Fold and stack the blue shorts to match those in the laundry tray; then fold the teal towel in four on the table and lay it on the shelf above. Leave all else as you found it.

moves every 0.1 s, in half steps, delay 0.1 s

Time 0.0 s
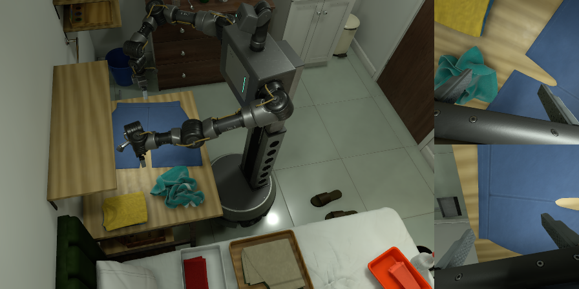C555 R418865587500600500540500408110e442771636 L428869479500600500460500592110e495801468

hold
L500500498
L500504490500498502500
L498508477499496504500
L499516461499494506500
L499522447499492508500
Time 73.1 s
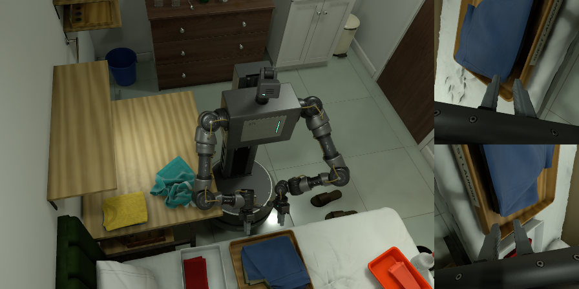C555 R570960419506574433525434429022e507889437 L619961433505574433475566571022e682877469

R500456500e500460502 L500458500e500458500
R500448500e494464509 L500448500e504458503
R500448502e492468511 L500446500e505458505
R500450500e492466509 L500448500e503458505
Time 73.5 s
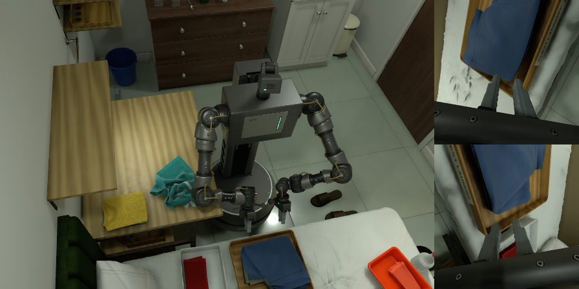C555 R570952419506574433525434429022e507883437 L619953433505574433475566571022e682871469

R500454500e497460504 L500454500e500458502
R500456500e500456500 L500458500e498458500
R500456500e500456500 L500458500e498456500
R500458500e502454498 L500458500e498456498
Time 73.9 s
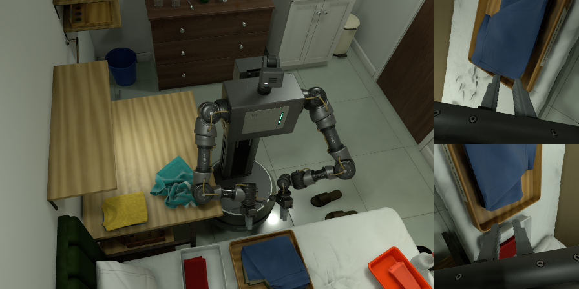C555 R570942419506574433525434429022e506876438 L619943433505574433475566571022e683862470

R500456500e500456500 L500456500e498458500
R502456500e502454498 L500458500e498456500
R500456500e500456500 L502456500e500456500
R500456500e502456498 L500458500e498456500
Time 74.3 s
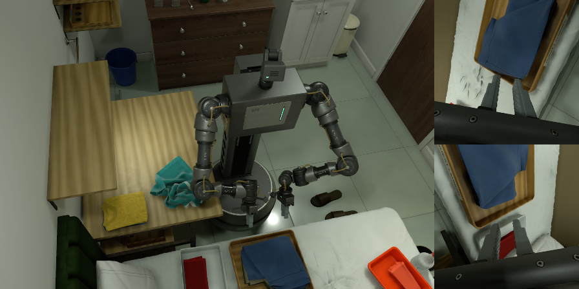C555 R570933419506574433525434429022e506867438 L619934433505574433475566571022e682853470

R500460500e502454498 L500458500e498458500
R500458500e500456500 L500456502e498458500
R500458500e500456500 L500458502e498458500
R500456502e500458502 L500456500e500458500
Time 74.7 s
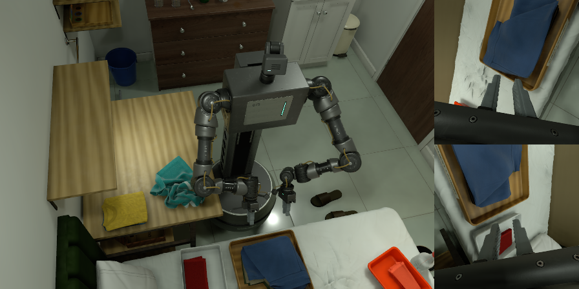C555 R571923419506574433525434429022e506855438 L619924434505574433475566571022e682842470

R500454500e500456502 L500456500e500456500
R500454500e500456502 L500454500e500456500
R500456500e500456500 L500456500e498456500
R500458500e502454498 L500458500e498456500
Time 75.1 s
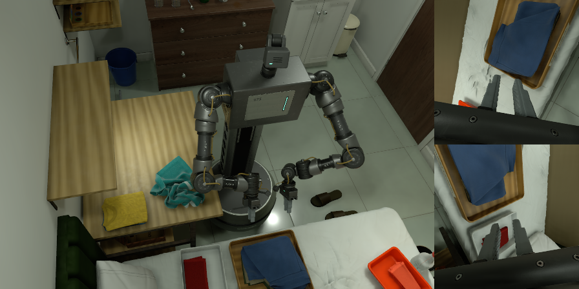C555 R570914419506574433525434429022e506846438 L619915433505574433475566571022e682833470

R500458500e500456498 L500458500e498458500
R500456500e500456500 L500456500e500458500
R500456502e500456500 L500456500e500456500
R500456502e500454498 L500456500e498456500
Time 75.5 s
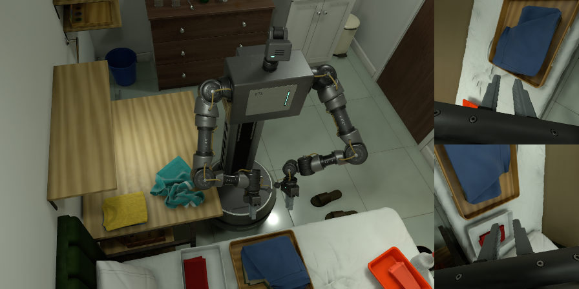C555 R571907419506574433525434429022e506839438 L619907433505574433475566571022e682826470

R500456500e503452496 L500458500e496456497
R500462500e505448493 L500462500e494456497
R500470500e510444488 L500470500e493458495
R500480500e508462491 L500480500e494472497
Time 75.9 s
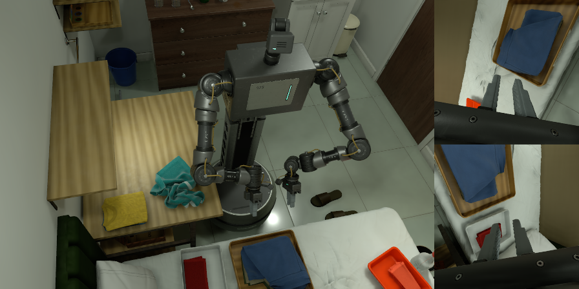C555 R571898419506574433525434429022e507829438 L619899433505574433475566571022e682817470

Re503484496 L500490500e498488498
R500498500
hold
hold
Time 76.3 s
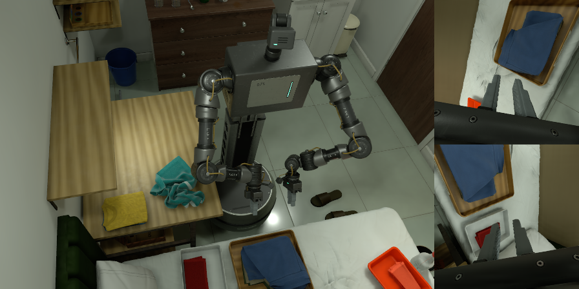C555 R571896419506574433525434429022e508824436 L619896433505574433475566571022e681813469

hold
R505496497503502494503 L499494494502504500500e506498503
R512492492508504491505 L499490486504508501505e515496507
R519486485515506486500 L500484478506514501500e523492510
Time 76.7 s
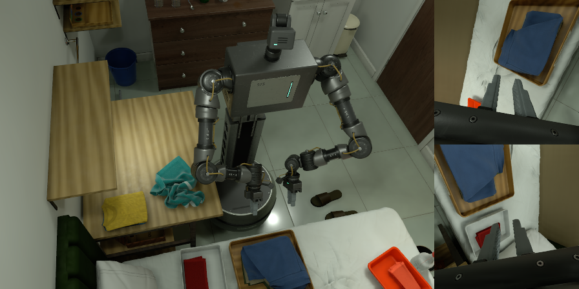C555 R571895419506575434524434428025e508824436 L618896433505575434476565572022e682813469

R521484484519508483504 L500482476508518501505e528488511
R519480483521510484500 L504478476510520500500e528486511
R517478487521512484504 L509476481513518498504
R512476488521514486500 L515476484514518499500
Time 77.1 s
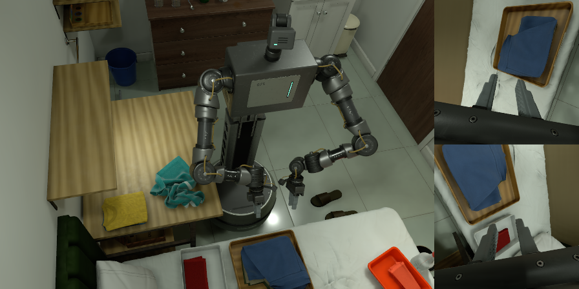C555 R575892416511581443513441420031e506821434 L619892428497578438485561578031e687811471

R508474489523514488503 L521476487515516497503
R506472489522516492500e514490490 L530474491517512495500
R502470490521516494504e520472477 L533474496519510493504
R499468492521518496500e520458467 L541470499520508491500
